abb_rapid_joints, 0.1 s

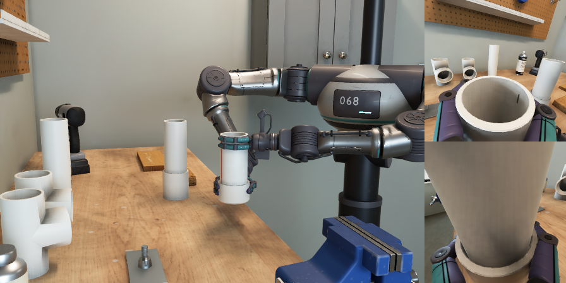R joints 98 51 27 116 -51 61 55, 391 -186 87, 92 35 -17, 36 -93 0, 56, tips 0 -34 95, 8 33 96, -8 34 96. L joints 69 -1 93 73 -51 5 30, 389 -213 193, 35 -94 0, -94 -35 0, 34, tips 0 25 94, 8 -21 95, -8 -21 95. Torso joints 398. Camera 1221 254 362, -85 -50 -18, -51 86 0
T_ROB_R: MoveAbsJ [97.9,51.1,26.6,116.3,-50.8,61.3,54.8], vmax, fine, tool0;
T_ROB_R: g_MoveTo 56.3;
T_ROB_R: Set_thumb [0.0,-34.0,95.2];
T_ROB_R: Set_index [7.6,33.0,96.4];
T_ROB_R: Set_middle [-7.6,34.3,96.5];
T_ROB_L: MoveAbsJ [68.8,-1.3,93.2,72.6,-51.4,5.3,30.2], vmax, fine, tool0;
T_ROB_L: g_MoveTo 34.5;
T_ROB_L: Set_thumb [0.0,24.7,94.2];
T_ROB_L: Set_index [7.6,-21.2,95.2];
T_ROB_L: Set_middle [-7.6,-21.0,95.2];
Set_torso [398.3];

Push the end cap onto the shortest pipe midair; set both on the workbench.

T_ROB_R: MoveAbsJ [97.8,51.2,26.6,116.3,-51.0,61.4,54.9], vmax, fine, tool0;
T_ROB_R: g_MoveTo 41.9;
T_ROB_R: Set_thumb [0.0,6.4,80.7];
T_ROB_R: Set_index [7.6,-3.8,85.6];
T_ROB_R: Set_middle [-7.6,-3.6,86.7];
T_ROB_L: MoveAbsJ [65.1,-2.0,96.0,71.1,-54.5,3.3,28.7], vmax, fine, tool0;
T_ROB_L: g_MoveTo 19.4;
T_ROB_L: Set_thumb [0.0,-9.3,77.5];
T_ROB_L: Set_index [7.6,6.9,83.7];
T_ROB_L: Set_middle [-7.6,6.9,83.7];
